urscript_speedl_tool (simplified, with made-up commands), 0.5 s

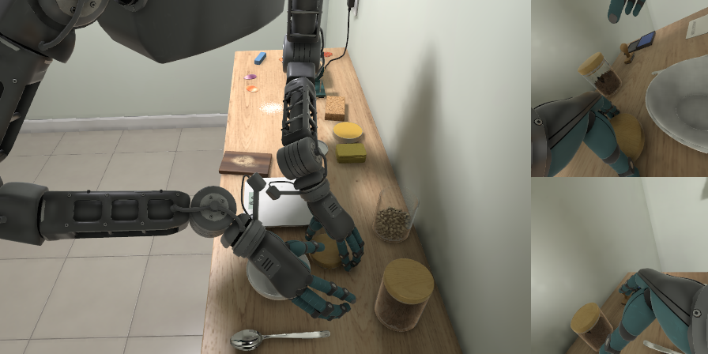R 91 552 366, 79 57 24, 29 0 -96, 96, tips 15 -10 124, 21 99 126, 4 104 125, -13 104 122. L 116 700 524, 0 100 1, -71 -1 70, 96, tips 15 10 124, 21 -103 125, 4 -104 125, -13 -104 122. Base. Camera 721, -2 67 74, 100 3 0

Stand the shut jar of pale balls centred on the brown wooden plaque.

right: speedl(in_tool([0.000, 0.000, 0.000, 0.00, 0.00, 0.00]), a=5)
right: rq_move(1)
right: set_thumb([0.000, 0.000, 0.000])
right: set_index([0.000, 0.000, 0.000])
right: set_middle([0.000, 0.000, 0.000])
right: set_ring([0.000, 0.000, 0.000])
left: speedl(in_tool([0.000, 0.000, 0.004, 0.00, 0.00, 0.00]), a=5)
left: rq_move(82)
left: set_thumb([0.002, -0.057, 0.004])
left: set_index([-0.002, 0.037, 0.005])
left: set_middle([0.000, 0.029, 0.000])
left: set_ring([0.000, 0.029, 0.000])
set_base([0.000, 0.000, 0.000])
